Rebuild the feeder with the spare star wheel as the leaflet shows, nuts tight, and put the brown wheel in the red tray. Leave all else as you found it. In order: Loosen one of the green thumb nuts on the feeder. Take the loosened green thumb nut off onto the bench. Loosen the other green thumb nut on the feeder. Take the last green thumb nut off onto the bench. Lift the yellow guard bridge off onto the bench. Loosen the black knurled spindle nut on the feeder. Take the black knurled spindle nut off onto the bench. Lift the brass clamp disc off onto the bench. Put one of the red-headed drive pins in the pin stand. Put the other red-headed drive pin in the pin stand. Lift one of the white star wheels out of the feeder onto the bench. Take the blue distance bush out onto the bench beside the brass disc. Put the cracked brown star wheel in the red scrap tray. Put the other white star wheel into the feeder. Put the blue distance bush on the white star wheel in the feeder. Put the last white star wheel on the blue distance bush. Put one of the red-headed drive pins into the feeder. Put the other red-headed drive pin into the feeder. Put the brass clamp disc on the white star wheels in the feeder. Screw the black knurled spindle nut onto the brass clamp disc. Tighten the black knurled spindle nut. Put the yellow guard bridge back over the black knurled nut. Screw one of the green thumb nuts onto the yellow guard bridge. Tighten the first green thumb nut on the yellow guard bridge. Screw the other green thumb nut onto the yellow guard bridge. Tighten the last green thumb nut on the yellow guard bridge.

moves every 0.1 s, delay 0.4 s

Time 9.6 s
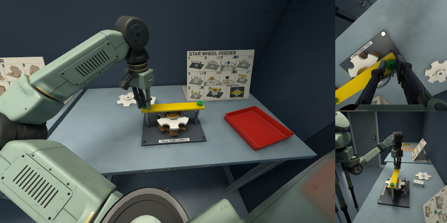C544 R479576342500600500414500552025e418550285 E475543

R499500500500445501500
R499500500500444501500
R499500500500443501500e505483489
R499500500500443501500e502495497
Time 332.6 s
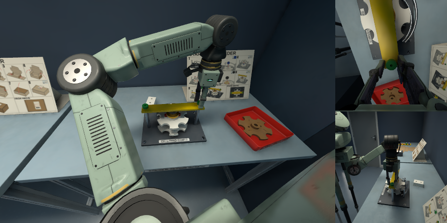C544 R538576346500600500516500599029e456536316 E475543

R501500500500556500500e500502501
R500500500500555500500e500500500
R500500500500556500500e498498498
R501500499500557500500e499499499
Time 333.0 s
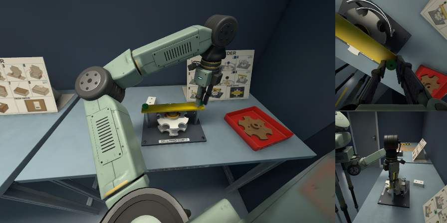C544 R538576346500600500582500557025e457545322 E475543

R501500499500556500500e499499499
R501500499500556500500e501503502
R500500499500555500500e500502501
R500500499500556500500e500498499
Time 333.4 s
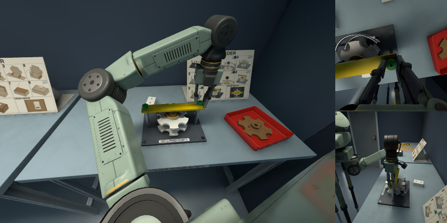C544 R538576347500600500597500478024e457546322 E475543

R500500499500556500500e500500500
R500500499500557500500e500498499
R500500499500556501500e502502502
R500500499500557501500e500500500
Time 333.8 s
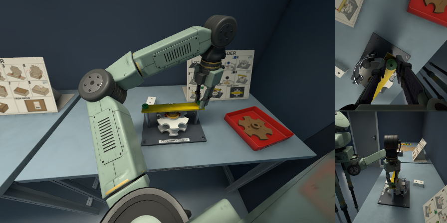C544 R538576347500600500550500413024e457546322 E475543

R500500499500556500500e500500500
R500500499500557500500e499499499
R500500499500557500500e500498499
R500500499500555500500e500501500
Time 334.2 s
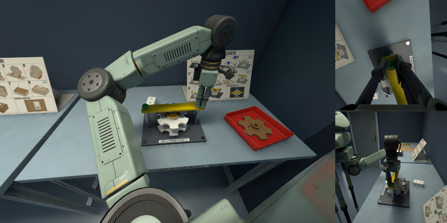C544 R538576347500600500470500404024e457546322 E475543

R500500499500556500500e500501500
R500500500500556500500e499503501
R500501500500556500500e499498499
R500501500500557500500
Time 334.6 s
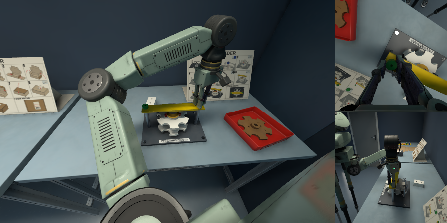C544 R538576346500600500410500456024e457546322 E475543

R500501500500555500500e502509505
R500501500500553500500e500503501
R500501500501534500500
R500500500500513500500
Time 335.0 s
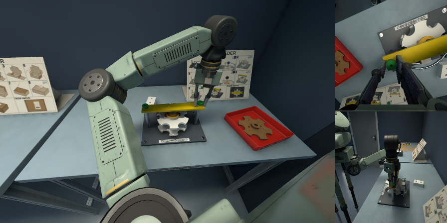C544 R538576346500600500407500537024e457546322 E475543

R500500500500502500500
hold
R500500500500496500510
R500500500500477500500
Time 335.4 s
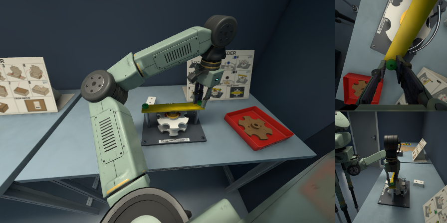C544 R538576347500600500451500587024e457548323 E475543

R500500500500456500500
R500500500500447500500e496476486
R500500500500444500500
R500500500500444500500e498484490
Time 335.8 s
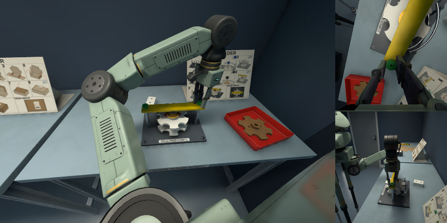C544 R538576346500600500451500587025e457548323 E475543

R500500500500445499500e499492495
R500500500500444500500e499500499
R500500500500443500500e500504502
R500500500500443500500e500502501
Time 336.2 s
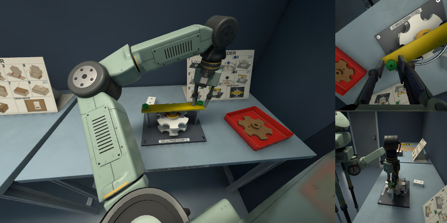C544 R538576346500600500406500534034e456539318 E475543

R500500500500443500500e499501501
R500500500500444500500e499499499
R500500500500444500500e499500499
R499500500500445500500e500501500
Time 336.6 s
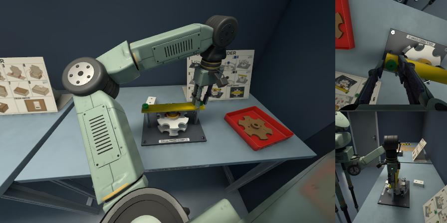C544 R538576346500600500411500455034e456538317 E475543

R500500500500444500500e499498499
R500500500500443500500e500500500
R500500500500444500500e500504502
R500500500500443500500e500501501
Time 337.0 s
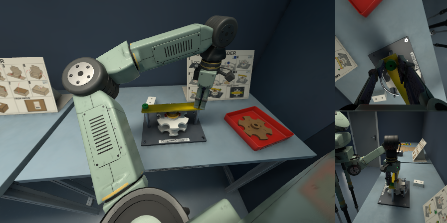C544 R538576346500600500473500404034e456538317 E475543

R500500501500444500500e500501501
R500500500500443500500e500498499
R500500500500443500500e500500499
R500499500500444500500e500500500
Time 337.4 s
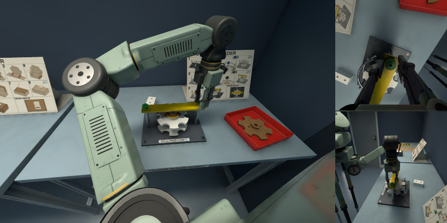C544 R538576346500600500552500415034e456538317 E475543

R500500500500445500500e500498499
R500500500500443500500e500500500
R500500500500443500500e500499499
R500500500500443500500e500499500
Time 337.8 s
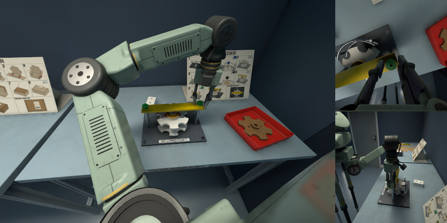C544 R538576346500600500598500481034e456538317 E475543

R500500500500444500500e500500500
R500500500500444500500e500497498
R500500500500448500500
R500500500500466500500
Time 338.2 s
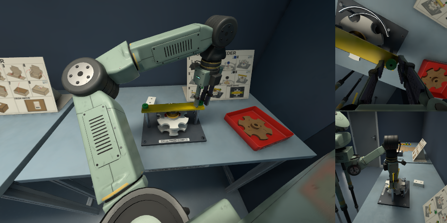C544 R538576346500600500581500559034e456537317 E475543

R500500499500488500500
hold
hold
R500500500500523500466e500513509
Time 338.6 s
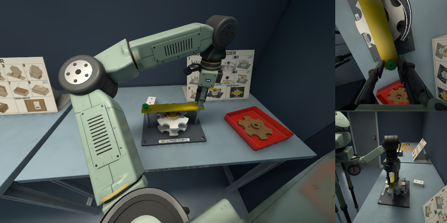C544 R538576346500600500513500599034e456535315 E475543

R500500500500546500500
R500501501500554500500
R500500500500555500500e503524515
R500500500500556500500
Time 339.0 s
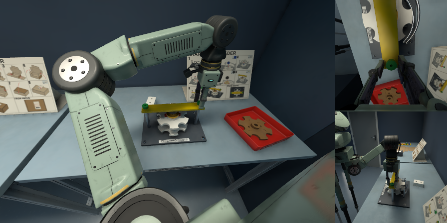C544 R538576346500600500503500600034e456533314 E475543

R500500500500557500500e503511507
R500500500500556500500e501503502
R501500500500557500500e501499500
R501500500500556500500e501502501
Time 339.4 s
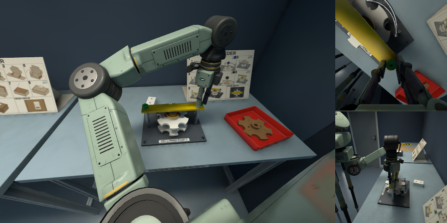C544 R538576346500600500568500573025e456543320 E475543

R501500500500556500500e501501501
R500500499500557500500e500498499
R500500499500556500500e500500500
R500500499500556500500e500498499
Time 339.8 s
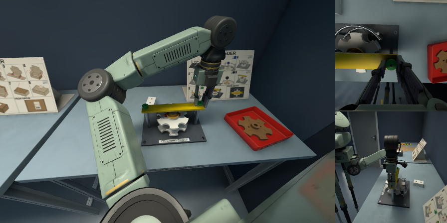C544 R538576347500600500600500500024e457546322 E475543

R501500499500557500500e501501501
R501500499500556500500e500500500
R500500499500556500500e501501501
R500500499501556500500e499499499
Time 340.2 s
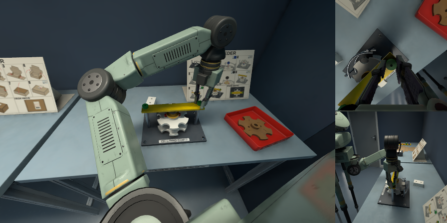C544 R538576347500600500568500427024e457546322 E475543

R500500499500555500500e499497498
R500500499500556500500e500500500
R500500499500557500500e499501500
R500499499500557500500e500503501
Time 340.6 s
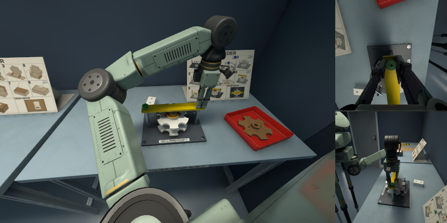C544 R538576347500600500491500400024e457547322 E475543

R500499499500556500500e499498499
R500499499500555500500e499499499
R500499499500557500500e499498499
R500499499500556500500e499498498
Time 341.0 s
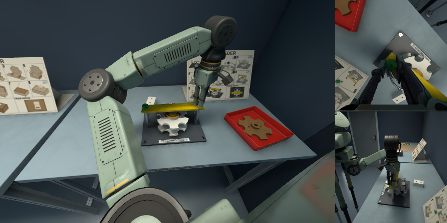C544 R538576347500600500422500438024e457546322 E475543

R500499499500555500500e499501500
R500499500500557500500
R500499500500554500500
R500499500500533500500
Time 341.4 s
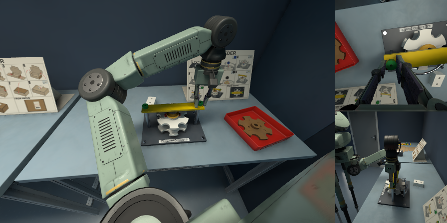C544 R538576346500600500401500516024e457546322 E475543

hold
hold
hold
hold
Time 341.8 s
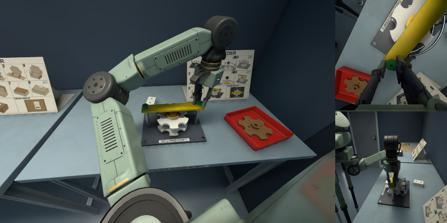C544 R538576346500600500442500582024e458550324 E475543

hold
hold
R500498500
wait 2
R500498500500478500510
R500498500500455500500e495479489
R500499500500445500500
R499500500500444500500
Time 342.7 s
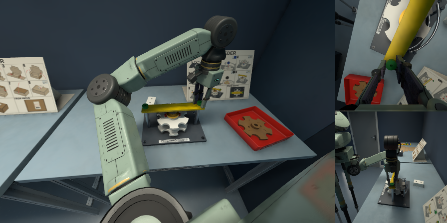C544 R538576346500600500452500588024e458551325 E475543

R499501500500445500500
R500500500500445500500
R500500500500444499500e498490493
R500500500500445499500e499500499
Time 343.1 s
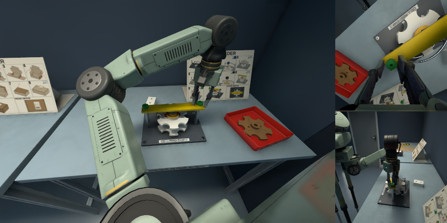C544 R538576347500600500409500542035e457545321 E475543

R500500500500444500500e499503501
R500500500500444500500e500502501
R500500500500444500500e500502501
R499500500500444500500e500499499
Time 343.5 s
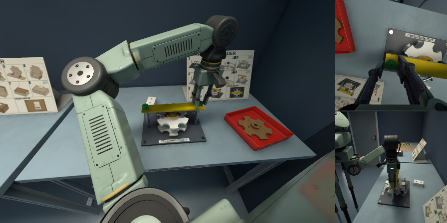C544 R538576347500600500407500463034e456537317 E475543

R500500500500444500500e500501501
R500500500500444500500e500498499
R500500500500444500500e500499499
R500500500500443500500e500501500
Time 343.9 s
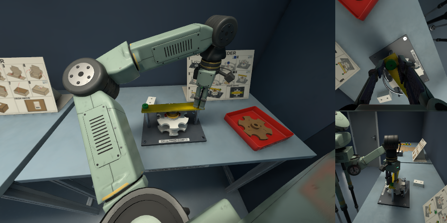C544 R538576346500600500463500407034e456538317 E475543

R500500500500445500500e500498499
R500500500500444500500e500500500
R500499500500444500500e499499499
R500500500500445500500e500500500
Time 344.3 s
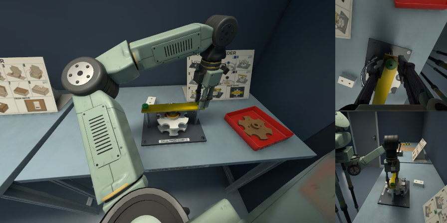C544 R538575346500600500543500410034e456537317 E475543

R500500500500445500500e500504503
R500500500500445500500e500502501
R500500500500443500500e500500500
R500500500500444500500e500500500
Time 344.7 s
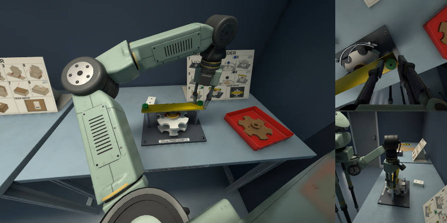C544 R538575346500600500595500470034e456537316 E475543

R500500500500445500500e500498499
R500500500500443500500e500500500
R500500500500445500500e500495497
R500500500500449500500
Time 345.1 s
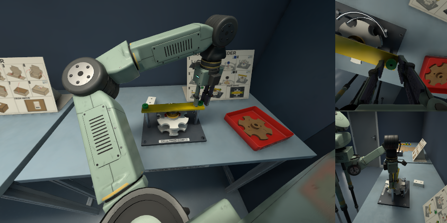C544 R538575346500600500587500549034e456538317 E475543

R500500500500467500500
hold
hold
R500500500500500500500
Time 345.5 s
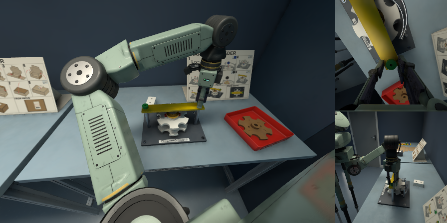C544 R538576346500600500524500597034e456537316 E475543

hold
hold
hold
hold
hold
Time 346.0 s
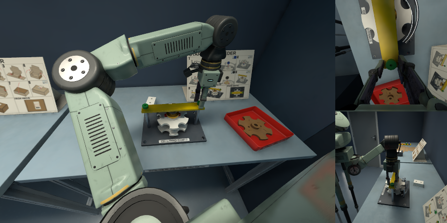C544 R538576346500600500505500600034e456533314 E475543

R500501500
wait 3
R500500500500523500465e499513508
R500500500500546500500
R500501501500555500500
R500500500500555500500
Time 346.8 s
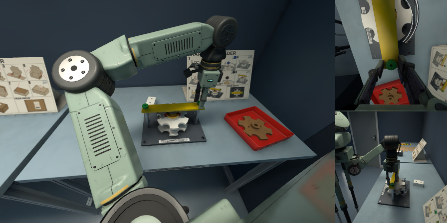C544 R538576346500600500505500600034e456533314 E475543

R500500499500556500500e504524515
R500500500500556500500e503513508
R500501501500555500500
R500501500501555501500e500500500
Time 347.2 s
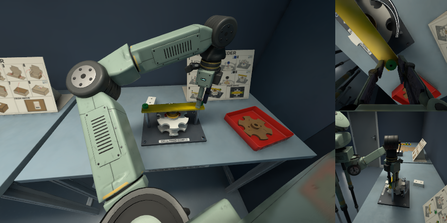C544 R538576347500600500562500578034e456540318 E475543

R500501500500556500500e500498499
R500501500500556500500e500497499
R501501500500556500500e500497499
R501501500500556500500e500500500
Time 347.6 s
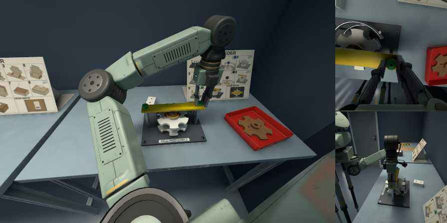C544 R538576347500600500600500508025e457547322 E475543

R501501500500557500500e501501501
R501501500500556500500e501503502
R501501500500555500500e500498499
R501501499500556500500e500499499
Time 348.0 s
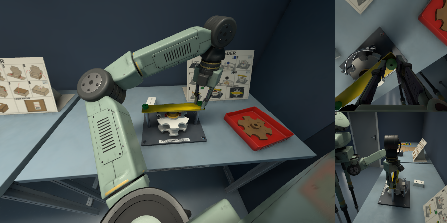C544 R538576347500600500574500432024e456546322 E475543

R501501499501556500500e500499499
R501501499501556500500e501503502
R501501499500556500500e500501501
R500501499500556500500e499498499
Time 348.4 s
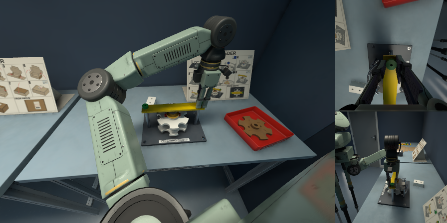C544 R538576347500600500501500400024e457546322 E475543

R500501499500556500500e500500500
R500501499500555500500e500501500
R500501499500556500500e500503501
R500501499500556500500e499499499
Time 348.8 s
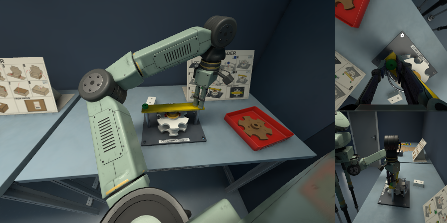C544 R538576347500600500428500431024e457547322 E475543

R500501499500555500500e499499499
R499501499500555500500e499499499
R499501499500557500500
R499501499500553500500
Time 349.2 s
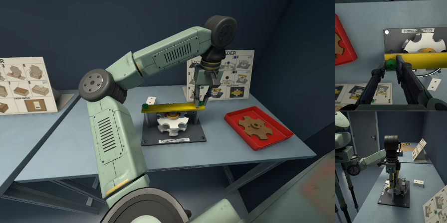C544 R538576347500600500400500506024e457547322 E475543

R499501499500533500500
R499501500500512500500
hold
hold
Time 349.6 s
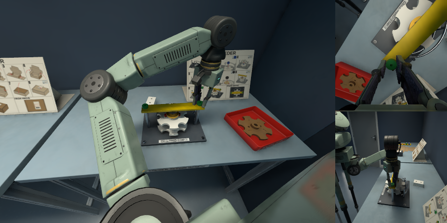C544 R538576347500600500435500576024e457548323 E475543

R500500500500500500500
hold
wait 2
R499500500500477500510
R499501500500454500500
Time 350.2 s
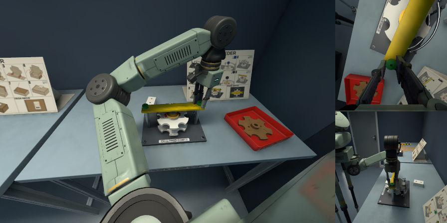C544 R538576347500600500452500588024e458551325 E475543

R499501500500444500500
R500500500500444500500
R500499500500443500500e497474485
R500499500500444500500
R500500500500444500500e499489493
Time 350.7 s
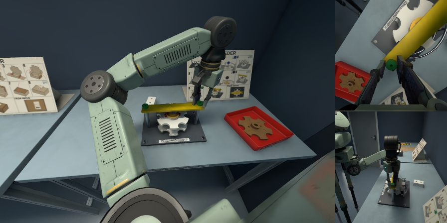C544 R538576347500600500420500561032e457548323 E475543

R500500500500444499500e499501500
R500500501500443499500e499504502
R499500500500444500500e500502501
R500500500500445500500e500503502
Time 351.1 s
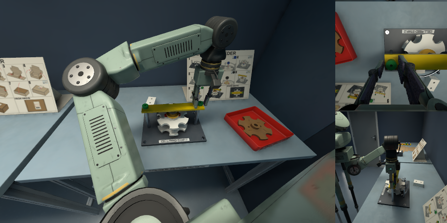C544 R538576347500600500401500483035e456538317 E475543

R500500500500444500500e500499499
R500500500500444500500e500501500
R500500500500443500500e500499499
R500500500500444500500e499500500
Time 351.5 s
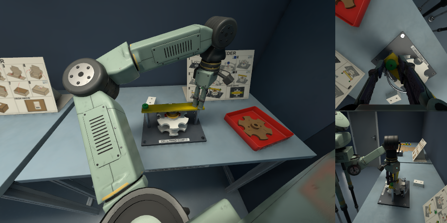C544 R538576347500600500446500416035e455538317 E475543

R500500500500444500500e499500500
R500500500500444500500e499499499
R500500500500445500500e500500500
R500500500500445500500e499499499
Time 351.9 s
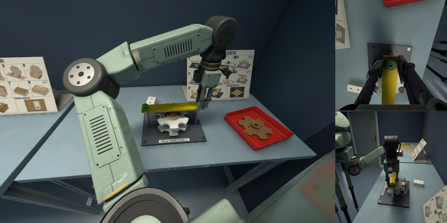C544 R538576347500600500524500403035e456538317 E475543

R500500500500443500500e499500499
R500500500500444500500e499500499
R500500500500444500500e500502501
R500500500500445500500e500502501
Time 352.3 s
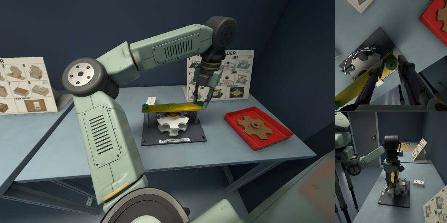C544 R538576347500600500588500452035e456538317 E475543

R500500500500445500500e500503502
R500500500500444500500e499498499
R500500500500443500500e500496498
R500500500500444500500e500495496
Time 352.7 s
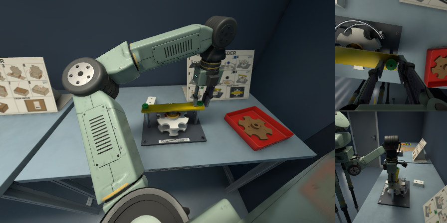C544 R538576347500600500595500531035e456538317 E475543

R500500500500447500500
R500500500500467500500
hold
R500500500500498500500
